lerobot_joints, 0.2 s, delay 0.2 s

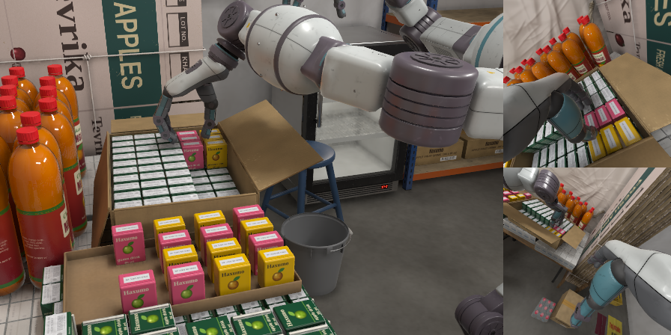R joints -25 79 107 119 96 -98 19, 452 -559 427, 0 0 -100, 100 0 0, 119, tips 21 -14 152, 30 130 154, 6 130 155. L joints 130 -3 -87 70 58 -82 74, 843 -291 227, 2 -2 -100, -100 2 -2, 52, tips 21 -21 153, 34 -94 154, 9 -94 155. Torso joints 316. Base. Camera 992 775 622, -24 -88 -41, -96 26 0
{"right_j1.pos": -25.3, "right_j2.pos": 78.9, "right_j3.pos": 106.8, "right_j4.pos": 119.3, "right_j5.pos": 96.2, "right_j6.pos": -98.1, "right_j7.pos": 18.8, "right_grip.pos": 100, "right_thumb_x.pos": 21.3, "right_thumb_y.pos": -13.6, "right_thumb_z.pos": 151.9, "right_index_x.pos": 29.9, "right_index_y.pos": 129.6, "right_index_z.pos": 153.6, "right_middle_x.pos": 5.8, "right_middle_y.pos": 130.3, "right_middle_z.pos": 154.5, "left_j1.pos": 129.9, "left_j2.pos": -3.2, "left_j3.pos": -86.6, "left_j4.pos": 70.2, "left_j5.pos": 58.2, "left_j6.pos": -82.4, "left_j7.pos": 74.0, "left_grip.pos": 44, "left_thumb_x.pos": 21.5, "left_thumb_y.pos": -21.4, "left_thumb_z.pos": 153.3, "left_index_x.pos": 33.7, "left_index_y.pos": -94.2, "left_index_z.pos": 154.5, "left_middle_x.pos": 9.1, "left_middle_y.pos": -93.5, "left_middle_z.pos": 154.9, "t1.pos": 315.6, "forward.pos": 0.0, "left.pos": 0.0, "turn_left.pos": 0.0}

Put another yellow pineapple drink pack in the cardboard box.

{"right_j1.pos": -25.3, "right_j2.pos": 79.0, "right_j3.pos": 106.8, "right_j4.pos": 119.3, "right_j5.pos": 96.1, "right_j6.pos": -98.2, "right_j7.pos": 18.9, "right_grip.pos": 100, "right_thumb_x.pos": 21.2, "right_thumb_y.pos": -13.5, "right_thumb_z.pos": 151.9, "right_index_x.pos": 30.0, "right_index_y.pos": 129.5, "right_index_z.pos": 153.6, "right_middle_x.pos": 5.7, "right_middle_y.pos": 130.2, "right_middle_z.pos": 154.5, "left_j1.pos": 131.3, "left_j2.pos": 2.2, "left_j3.pos": -86.1, "left_j4.pos": 74.5, "left_j5.pos": 59.7, "left_j6.pos": -83.1, "left_j7.pos": 72.9, "left_grip.pos": 44, "left_thumb_x.pos": 21.1, "left_thumb_y.pos": -21.6, "left_thumb_z.pos": 153.3, "left_index_x.pos": 33.7, "left_index_y.pos": -94.3, "left_index_z.pos": 154.5, "left_middle_x.pos": 9.1, "left_middle_y.pos": -93.6, "left_middle_z.pos": 154.8, "t1.pos": 315.3, "forward.pos": 0.0, "left.pos": 0.0, "turn_left.pos": 0.0}
